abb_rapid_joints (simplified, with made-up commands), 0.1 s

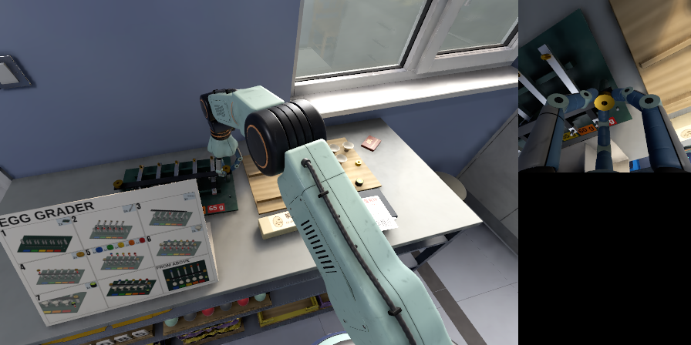R joints -13 56 57 -1 63 164, 640 149 75, -1 0 -100, -87 -49 1, 23, tips 0 -19 146, 17 10 146, -18 9 146. Torso joints 313. Base. Head -15 48. Camera 45 190 704, 65 -17 -74, -26 -97 0
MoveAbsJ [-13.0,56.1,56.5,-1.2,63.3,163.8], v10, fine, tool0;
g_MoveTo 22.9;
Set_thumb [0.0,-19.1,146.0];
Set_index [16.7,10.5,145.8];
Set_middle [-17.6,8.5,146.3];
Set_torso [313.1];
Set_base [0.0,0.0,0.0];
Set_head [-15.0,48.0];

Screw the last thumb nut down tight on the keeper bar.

MoveAbsJ [-13.1,56.0,56.5,-1.5,63.3,137.4], v20, fine, tool0;
g_MoveTo 9.4;
Set_thumb [0.0,-17.6,145.0];
Set_index [14.7,8.9,144.8];
Set_middle [-15.2,7.6,145.4];
Set_base [0.0,0.1,0.0];
